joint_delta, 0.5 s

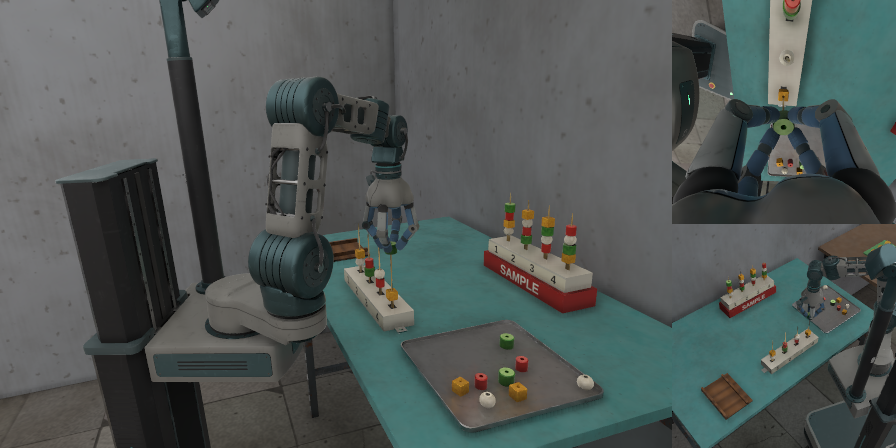R joints 36 -95 6 105 0 68 78, 373 197 207, 0 0 -100, 94 -33 0, 23, tips 0 -21 157, 20 0 156, 0 21 156, -22 0 157. Torso joints 573. Base. Camera 354 -828 574, -10 95 -29, 99 9 -6

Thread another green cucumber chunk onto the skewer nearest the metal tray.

R521481576575499348500485t500504498i493500497m500494497r506500498 B500500500
